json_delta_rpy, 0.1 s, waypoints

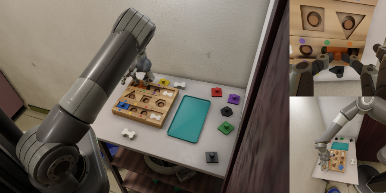R 448 500 64, -6 5 -100, -72 69 8, 15, tips 0 -21 175, 30 94 176, 0 17 177, -30 95 176. Base. Camera 234 -392 914, 16 67 -72, 93 -36 -12

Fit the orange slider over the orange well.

{"arm": {"position": {"x": -18.2, "y": 20.5, "z": -1.9}, "rotation": {"roll": 0.5, "pitch": 0.3, "yaw": 0.3}, "grip": 0.01, "thumb": {"thumb_x": 0.0, "thumb_y": 11.6, "thumb_z": -4.6}, "index": {"index_x": 0.0, "index_y": 0.1, "index_z": -0.1}, "middle": {"middle_x": 0.0, "middle_y": -18.5, "middle_z": -7.9}, "ring": {"ring_x": 0.0, "ring_y": -0.1, "ring_z": 0.1}}, "base": {"forward": -0.7, "left": 0.0, "turn_left": 0.0}}
